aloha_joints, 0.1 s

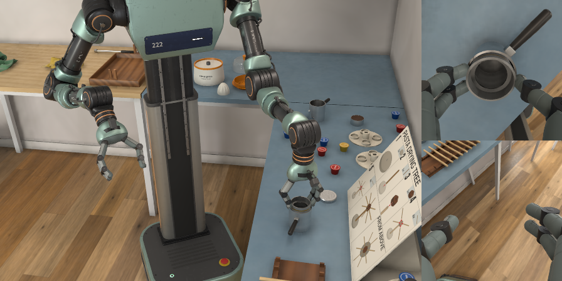R joints -23 32 136 20 -59 103, 460 -261 235, 75 15 -64, 20 -98 0, 83, tips 0 -51 145, 12 50 147, -12 50 147. L joints 37 -2 56 -1 -92 89, 606 221 90, 0 0 -100, -3 -100 0, 52, tips 0 35 145, 12 -34 146, -12 -34 146. Torso joints 829. Base. Camera 1642 -340 999, -83 23 -51, 30 95 -4
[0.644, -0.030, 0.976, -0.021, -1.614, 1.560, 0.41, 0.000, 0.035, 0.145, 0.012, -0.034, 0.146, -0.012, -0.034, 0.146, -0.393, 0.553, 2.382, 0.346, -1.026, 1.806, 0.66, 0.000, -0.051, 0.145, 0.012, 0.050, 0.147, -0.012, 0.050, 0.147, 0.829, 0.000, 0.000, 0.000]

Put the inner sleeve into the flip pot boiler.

[0.644, -0.032, 0.979, -0.022, -1.617, 1.561, 0.30, 0.000, 0.028, 0.144, 0.012, -0.028, 0.145, -0.012, -0.029, 0.145, -0.394, 0.554, 2.382, 0.346, -1.026, 1.807, 0.67, 0.000, -0.051, 0.145, 0.012, 0.050, 0.147, -0.012, 0.050, 0.147, 0.829, 0.000, 0.000, -0.001]
